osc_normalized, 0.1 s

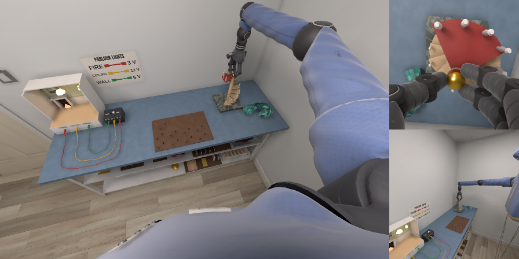R 974 -529 283, 0 0 -100, 100 2 0, 14, tips 0 -20 176, 15 18 178, -15 16 178. Base. Head -14 54. Camera 131 -28 933, 56 -14 -82, -25 -97 0

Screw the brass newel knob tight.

[0.001, 0.006, -0.004, 0.010, -0.003, -0.290, 1.00, 0.000, 0.000, 0.000, 0.000, 0.000, 0.000, 0.000, 0.000, 0.000, 0.000, 0.000, 0.000, 0.000, 0.000]
